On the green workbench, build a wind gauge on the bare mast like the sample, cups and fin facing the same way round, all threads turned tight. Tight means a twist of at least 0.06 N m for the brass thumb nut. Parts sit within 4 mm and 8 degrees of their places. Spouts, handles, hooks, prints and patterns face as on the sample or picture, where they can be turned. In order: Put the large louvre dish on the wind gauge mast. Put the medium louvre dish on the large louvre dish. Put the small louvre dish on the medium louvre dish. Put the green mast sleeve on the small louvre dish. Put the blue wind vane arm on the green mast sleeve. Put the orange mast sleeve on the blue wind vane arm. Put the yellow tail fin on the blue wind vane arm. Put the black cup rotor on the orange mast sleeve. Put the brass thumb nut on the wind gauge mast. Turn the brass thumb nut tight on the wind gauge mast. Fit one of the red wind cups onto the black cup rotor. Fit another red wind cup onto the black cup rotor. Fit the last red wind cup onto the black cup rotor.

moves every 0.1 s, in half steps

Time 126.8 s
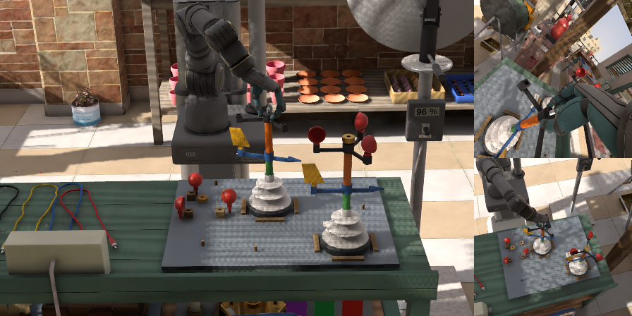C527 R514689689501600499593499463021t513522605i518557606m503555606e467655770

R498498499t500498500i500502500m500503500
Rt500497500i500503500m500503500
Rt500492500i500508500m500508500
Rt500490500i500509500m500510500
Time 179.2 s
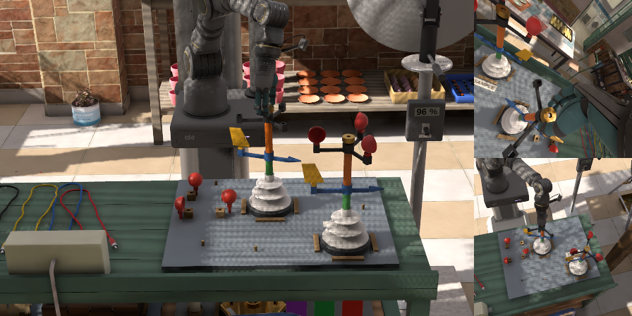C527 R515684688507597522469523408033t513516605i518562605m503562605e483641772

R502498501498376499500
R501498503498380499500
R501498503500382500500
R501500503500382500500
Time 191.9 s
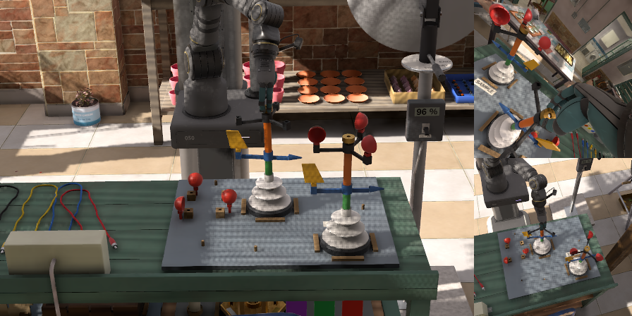C527 R514684689500600505484505401019t513524604i517555605m503556605e480635782

hold
hold
hold
Rt498515495
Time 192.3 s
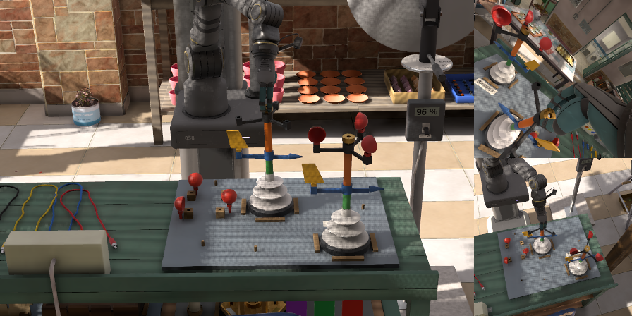C527 R515683689500600505484505401019t513524604i517555605m503556605e479635782

hold
R497492501500504500500
R499492502500508500500
R501492503500512500500
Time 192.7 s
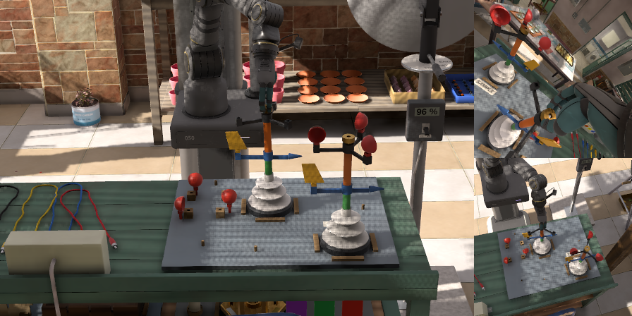C527 R515684688501600506483506402020t511523604i517555605m503556605e480635782

R503492503500514500500
R501494503500514500500
R499496502
R499498502500506500500t501516495i500490497m500492497
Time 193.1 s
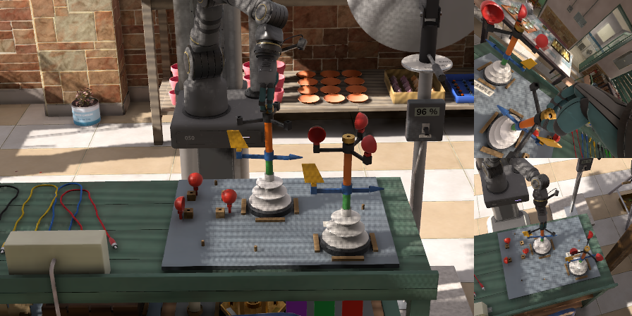C527 R515684689501600505475505403020t511523604i517555605m503556605e481636782

R497500501
hold
hold
R496500501501506498500
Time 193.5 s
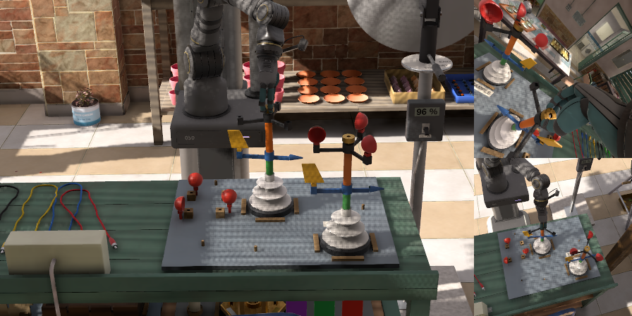C527 R516684689501600505474505403019t511523604i518554605m503556605e481636781

R496500501501514498500
R496500499500524500500
R496500499500534500500
R496500501500536500500t503516495
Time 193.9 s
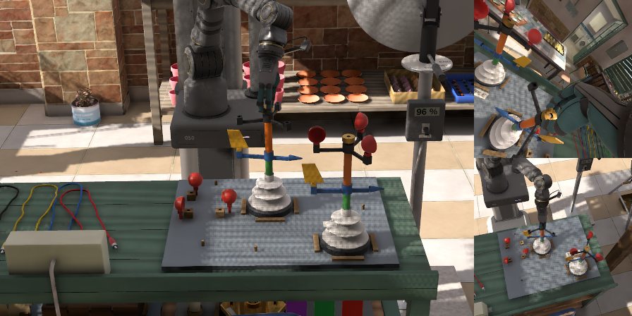C527 R515684688502600505462505408019t510523604i518554605m503557605e482637780

R497500501500534500500
R497500501500524500500
hold
Rt507516495
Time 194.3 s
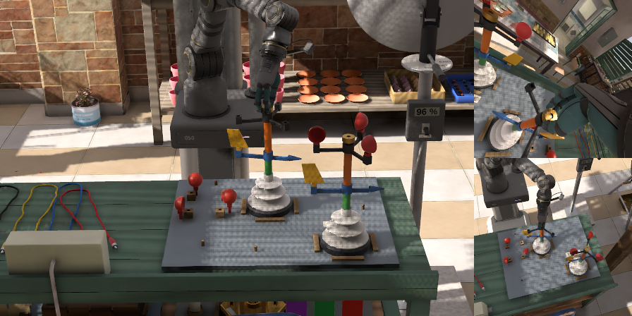C527 R515684688502600504450505413019t508523604i518553605m503557605e484638778

hold
hold
R497500501500508500500
R497500501500514500500t508517495
R498500499500522500500
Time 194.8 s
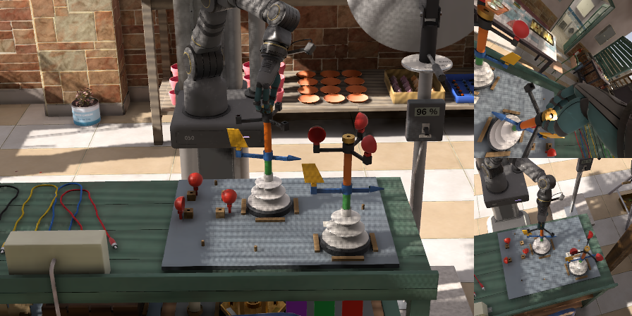C527 R515684689502600504447505416019t509523604i518553605m503557605e485638778

R498500499501524498500
Rt510517495
R498500499500512500500
hold
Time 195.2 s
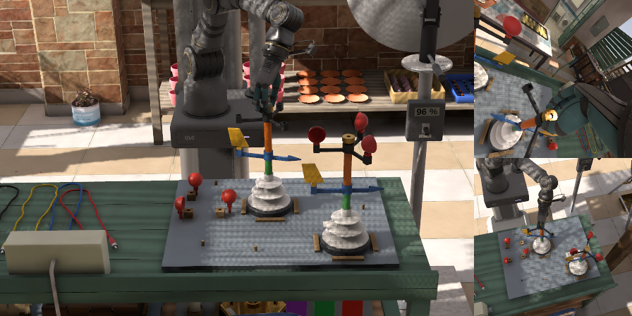C527 R515684689503600504439505421019t509523604i518553605m503557605e486640776

hold
hold
Rt512517495
hold
R498498499501504498500
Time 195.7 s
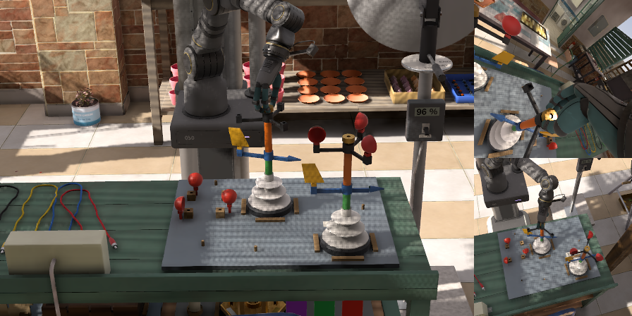C527 R515684689503600504439505421020t510523604i518553605m503557605e487640776

hold
hold
hold
hold
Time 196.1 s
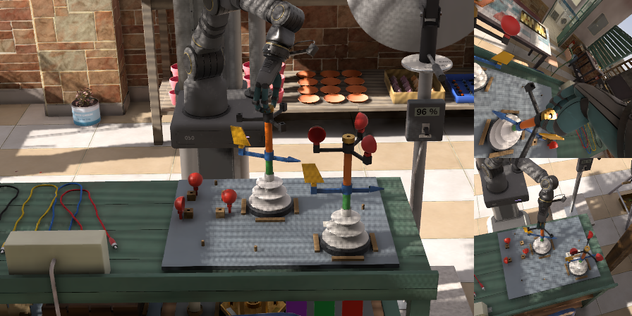C527 R515684689503600504438505422020t512523604i518553605m503556605e487640776

hold
Rt507513497i499494498m500495498
Rt502504499i500498499m500498499
Rt500499500i500501500m500501500
Rt500499500i500501500m500501500
Rt501498500i500502500m500502500
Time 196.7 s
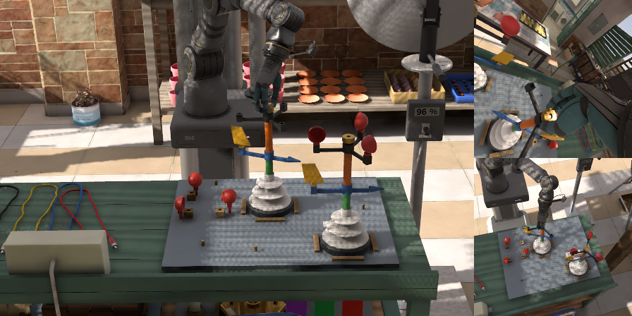C527 R515684688504600504438505422024t511520604i519555605m503558605e487640776

Rt501498500i500503500m500503500
Rt501494500i500508500m500506500
Rt501490500i499513500m500511500
Rt501491500
Ri499507500
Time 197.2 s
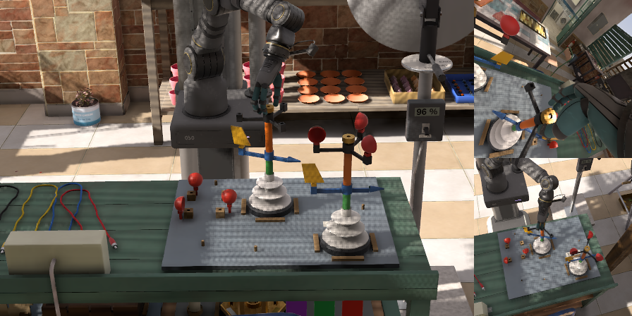C527 R515684689504600504438505422043t512512605i518566605m503568605e487640776

hold
hold
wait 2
R496482499
R495468496
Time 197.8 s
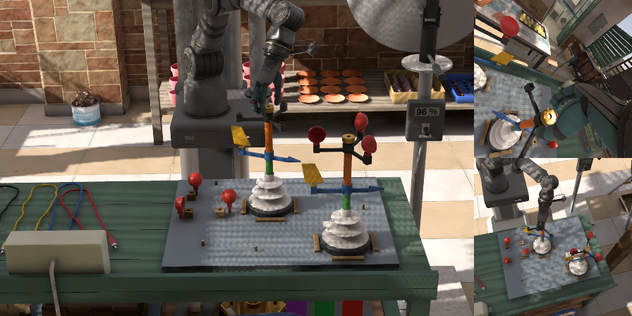C527 R515683688504600504438505422047t512509604i517569605m503570605e487640776

R493458496
R493462496
R495470496
R497478497
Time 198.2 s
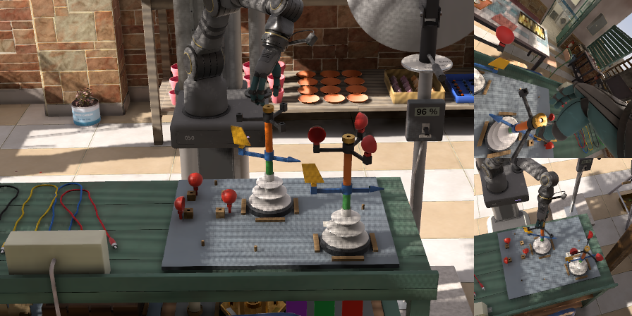C527 R515677688504600504438505422047t512509604i517569605m503570605e487641775

hold
hold
hold
hold
R498494512499498504500t500504500i500497500m500497500
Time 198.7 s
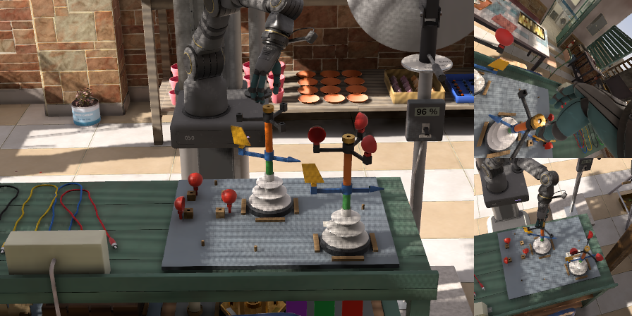C527 R515676688504600504438505422047t512509604i517569605m503570605e487641775

R502490528497496510500t500506500i500495500m500495500
R503486549493492517500i500495500
R502488566491490522500t500505500i500495500m500495500
R498498573487486527500t500504500i500496500m500495500
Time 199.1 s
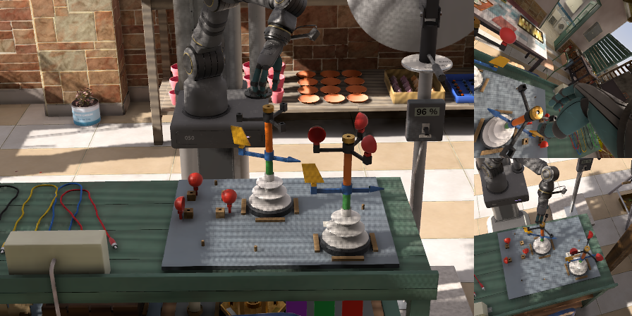C527 R515675694496600501440498420037t513515605i517564605m503565605e486637781

R493514569485484533500t500504500i500496500
R488534557480482536500t500504500i500496500m500496500
R486552544477482539500t500504500i500496500m500496500
R486564529472480541500t500504500i500496500m500496500
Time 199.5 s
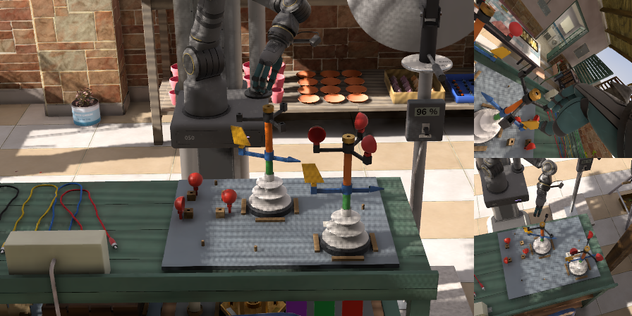C527 R513679704477597489450479416027t513520605i517559605m503559605e483633791

R485572520470480543500t500504500i500496500m500496500
R484576512466480542500t500505500i500496500m500496500
R485578508464480539500i500496500m500496500
R484584503461480536500t500504500i500496500m500496500
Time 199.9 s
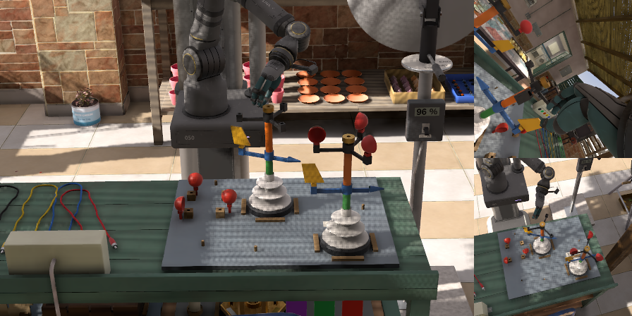C527 R510690706458585468467453418017t513525605i517554605m503555605e483632794

R483592501461480531500t500505500i500496500m500496500
R480608496460480527500t500505500i500496500m500496500
R478616491461480523500t500505500i500496500m500495500
R477608486468484515500t500505500i500496500m500495500e556548423
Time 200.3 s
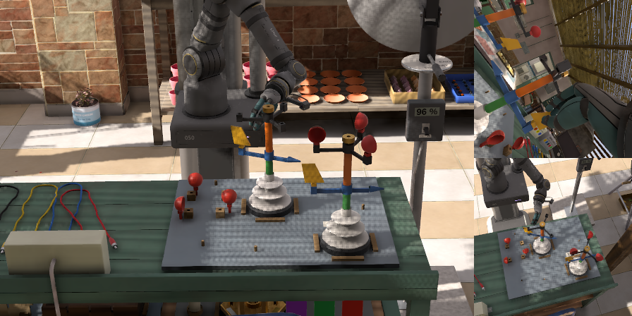C527 R507706705449568446485432428007t513530605i517549605m503550605e490636787

R480588485476488509500t500505500i500496500m500495500
R482558484486492504500t500505500i500495500m500495500
R486532485491496501500t500504500i500495500m500495500
Rt500503499i500499500m500499500
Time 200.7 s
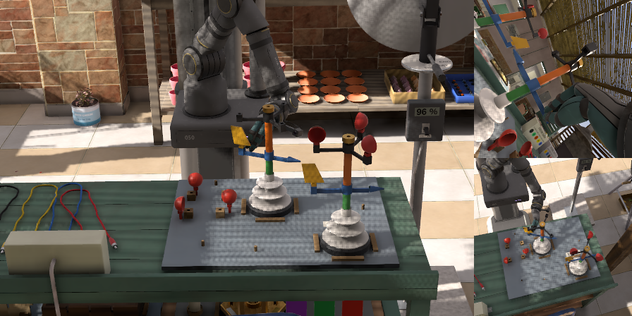C527 R504718702450559437492424436000t513535605i517545606m503544605e496643777

Rt500508497i500495498m500498499
R496500499500500500500t501512496i500493497m501497499
R498500499t501509497i500494498
Rt501504499i500497499m500499500
Ri499497499
R496500494500498500500
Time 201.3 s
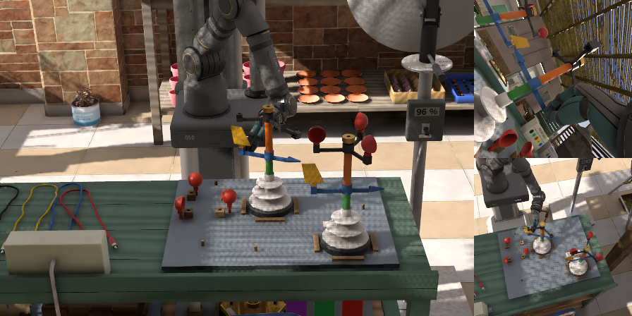C527 R504718701450558436492423436000t513537604i518544606m503542605e497643777

R491500489500496500500t500504499
R485498482500486500500t500503499
R481498479500472500500i500497499
R480498479500462500500
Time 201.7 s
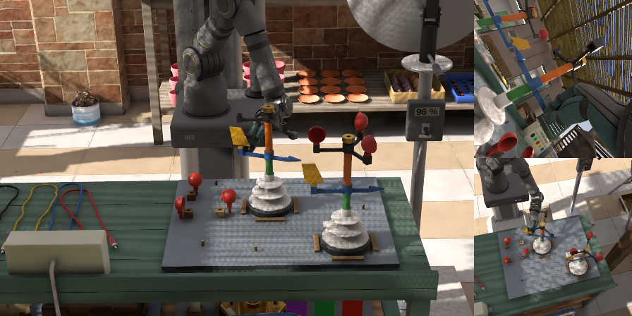C527 R502718699454558433497423436000t512537604i518545606m503542605e495642777

R479500481500456500500
R483500482500456500500
R486500485500462500500
R490500491503474499500
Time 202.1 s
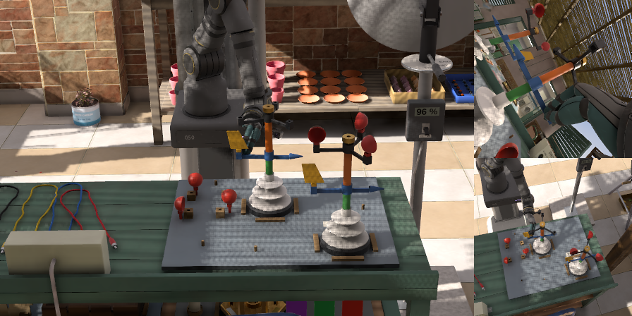C527 R500718696471558424512423437000t512537604i518544606m503542605e490640778

R496500494
R497500497500494500500
hold
hold
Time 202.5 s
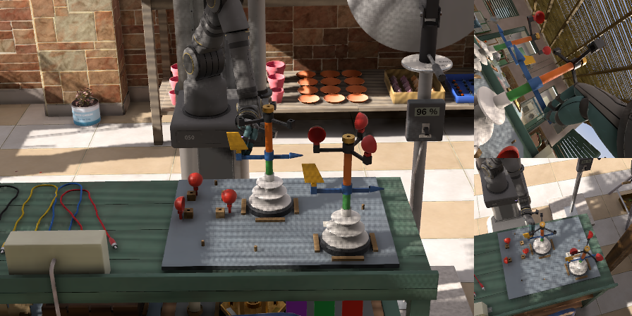C527 R500718695476558422516423438000t512537604i518544606m503542605e489639778

hold
hold
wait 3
R498500499501502498500
R501498504501512498500
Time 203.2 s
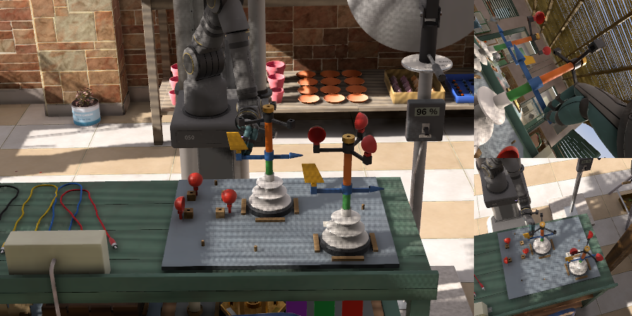C527 R500718695476558422516423438000t512537604i518544606m503542605e489639778

R505498510500520500500
R510490520500520500500
R512482529
R514470540
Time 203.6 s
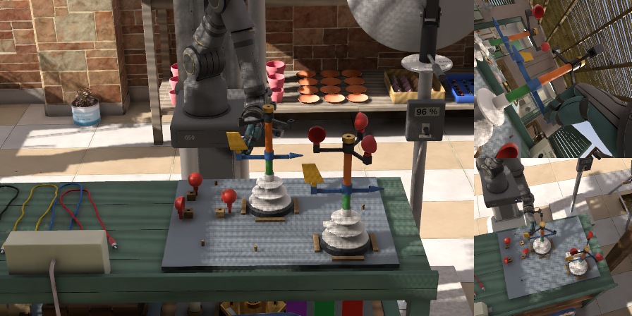C527 R501717698469558425510423437000t512537604i518544606m503542605e490639779

R517466545
R514472536
hold
Rt501504499i499496499
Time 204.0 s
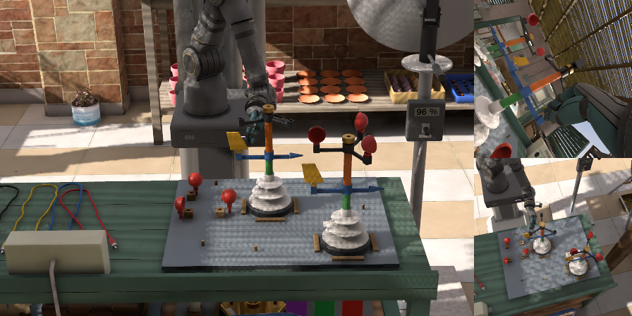C527 R504713704468558425509423437000t512537604i518544606m503542605e488636785

hold
hold
Rt500503499i500497499
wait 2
R492482498502502501500
R486462498503504503500
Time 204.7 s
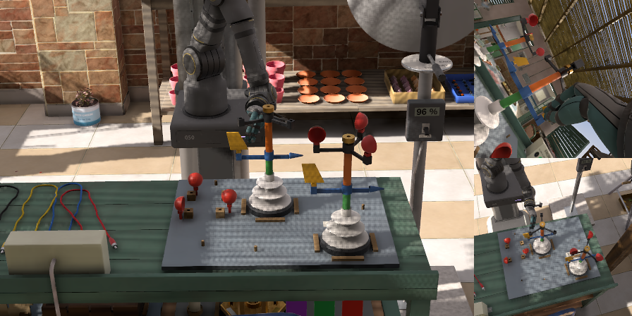C527 R504712704468558425509423436000t512536605i518544606m503542605e488636785

R477430499506506506500
R473404504508508507500
R477378512508506507500
R484364522
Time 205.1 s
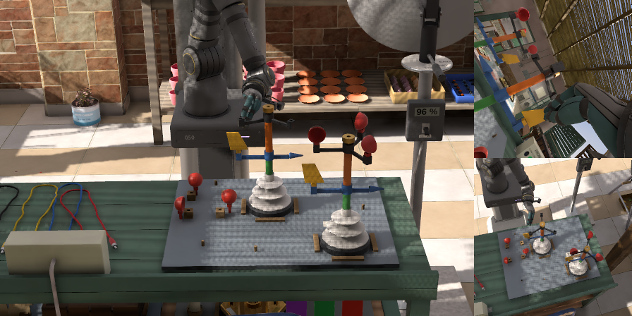C527 R500699704463560429509426433000t512536605i518544606m503542605e479631797

R493358536500500500500
R499358548495496496500
R504362560494494494500
R506370567494494494500
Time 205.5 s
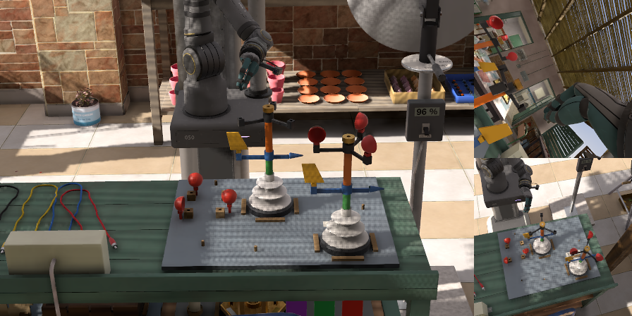C527 R500676711465560428510426434000t512536605i518544606m503542605e465630816

R504384566495496496500
R499404556495498496500e439526558
R496430539
R496456520
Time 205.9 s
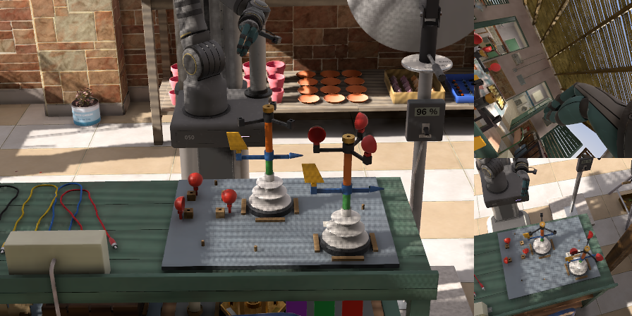C527 R500659721468558426509424436000t512536605i518544606m503542605e455634827

R498476508500500500500
hold
hold
hold
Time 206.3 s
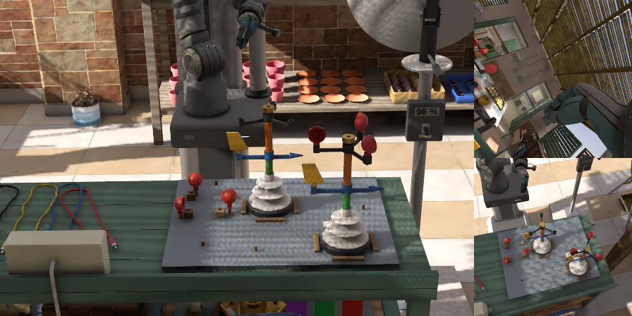C527 R500656722468558425509424436000t512536605i518544606m503542605e454635828

hold
hold
hold
R497502495
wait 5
R495500496503500499500
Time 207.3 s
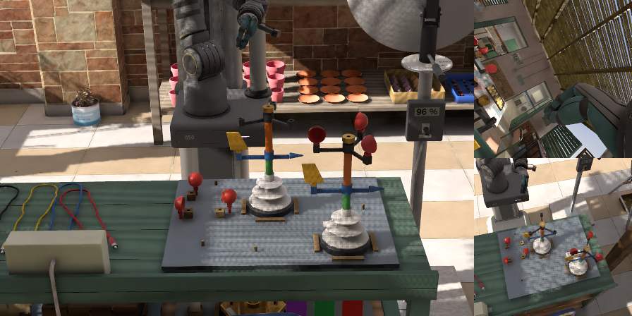C527 R500656722468558425509424436000t512536605i518544606m503542605e454635828

R488502492507506498500
R475506488518512495500
R463510484532520493500
R456516482545524489500
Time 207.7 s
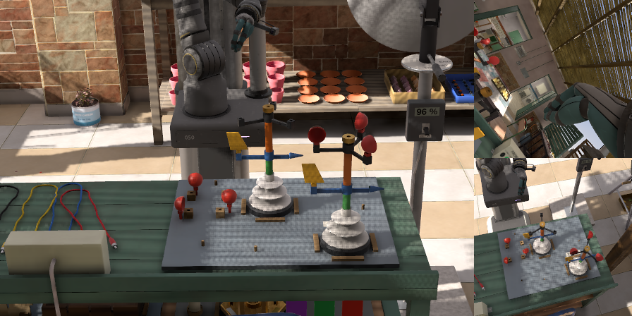C527 R496657721464567435502431428000t512536605i518544606m503542605e455635827

R457520484557524485500
R464524488567520480500e521488473
R478520495572510473500e524488472
R496512499571498468500e524488472
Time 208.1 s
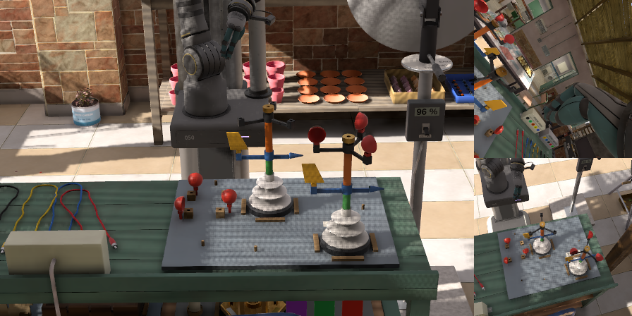C527 R491662720468589468488462408000t512536605i518544606m503542605e458633823

R516498501564486464500e522488469
R529486501554476463500e520490471
R535474501543470463500e517492474
R536468499529470467500e514494477
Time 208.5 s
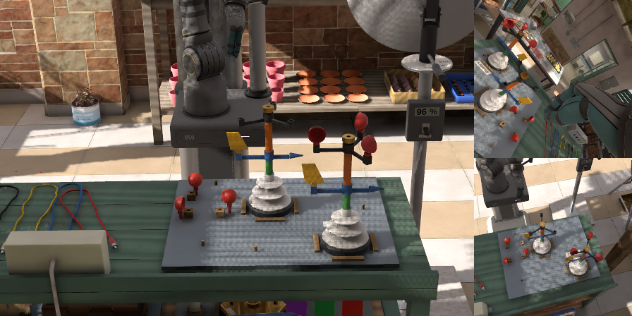C527 R496660722489599494495493400000t512536605i518544606m503542605e461631818

R530468497519474473500e512496483
R522476497511482480500
R511486497506490489500
hold
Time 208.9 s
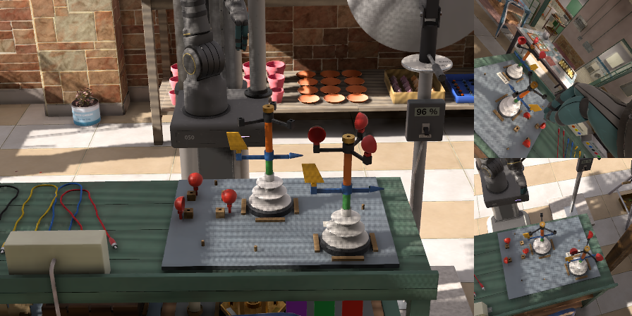C527 R500656722500600500505500400000t512536605i518544606m503542605e463630816

hold
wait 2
R492504493500498500500t500503499i500498499
R482510484500496500500t500494500i500506501m500508501
R469520459501492498500t500479501i501519501m499522502
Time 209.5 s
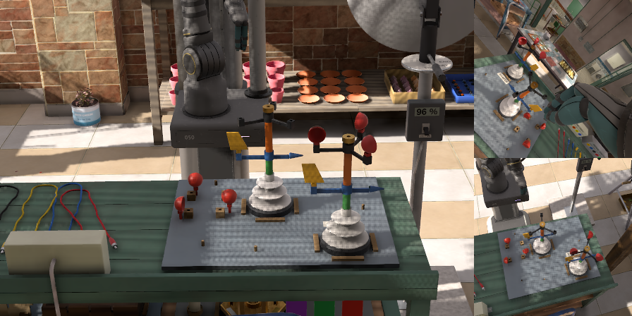C527 R499657721500600500506500400000t512536605i518545606m503543605e463630815

R456530433501486498500t500471500i500527500m500523500
R450542408499480497500i499521499m501521499
R450550394499476497500
R457554392499472496500
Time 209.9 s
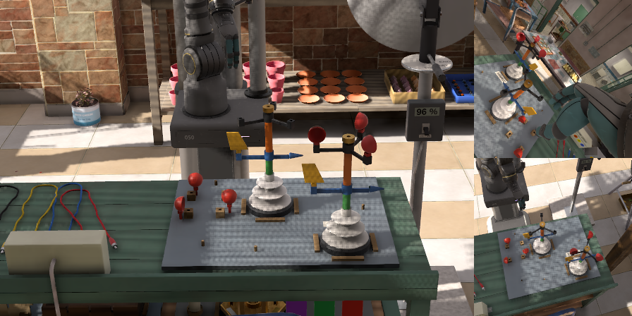C527 R492663708501600500516500401048t512509605i518570606m504569606e466630808

R462556395499468496500m500503500
R469558406497464495500
R473562414497460497500
R479570420497454497500
